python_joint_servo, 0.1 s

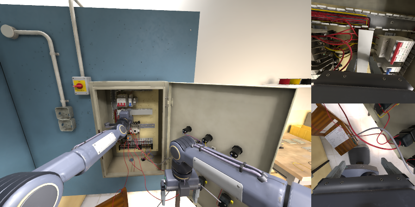R joints -60 9 -32 99 -13 83 31, 361 -113 1161, 0 0 -100, 0 -100 0, 110. L joints -28 31 -17 71 23 -15 56, 742 127 1379, 99 -10 11, -11 0 99, 36. Torso joints 542. Camera 72 -6 1608, 97 -6 -24, -6 -100 0
right.servo_j([-1.045, 0.162, -0.552, 1.723, -0.226, 1.448, 0.536])
right.gripper.move(0.110)
left.servo_j([-0.484, 0.539, -0.302, 1.243, 0.393, -0.267, 0.974])
left.gripper.move(0.036)
torso.move(0.542)

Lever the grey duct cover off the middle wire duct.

right.servo_j([-1.044, 0.162, -0.552, 1.722, -0.226, 1.449, 0.535])
left.servo_j([-0.556, 0.510, -0.383, 1.279, 0.476, -0.223, 0.925])
left.gripper.move(0.000)
